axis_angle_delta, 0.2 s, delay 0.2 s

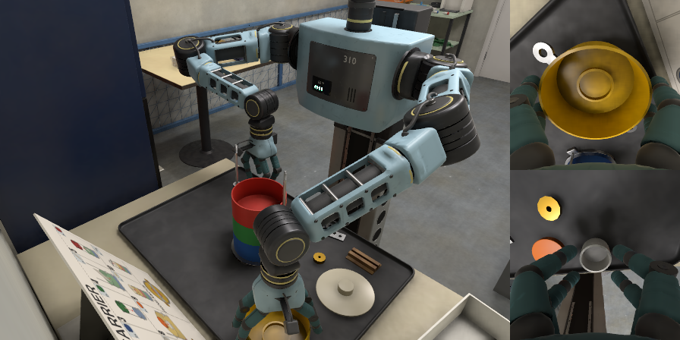R 298 -96 54, 0 0 -100, -8 -100 0, 40, tips 19 -28 131, 19 28 131, -19 29 131, -19 -28 131. L 599 257 45, -1 0 -100, 83 -55 -1, 112, tips 19 70 129, 19 -70 129, -19 -71 129, -19 71 129. Base. Camera 891 513 629, -57 -61 -55, -73 69 0

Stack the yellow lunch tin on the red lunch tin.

right position: 0.0 0.0 0.0; gripper: 4.1; thumb: 0.0 0.0 0.0; index: 0.0 0.1 0.0; middle: 0.0 0.1 0.0; ring: 0.0 -0.1 0.0
left position: 0.0 0.0 -0.7; rotation: 0.31 -0.95 -0.09 0.1; gripper: 10.3; thumb: 0.0 -1.3 0.5; index: 0.0 2.1 0.6; middle: 0.0 2.2 0.6; ring: 0.0 -2.2 0.6
base: 0.0 0.0 0.0
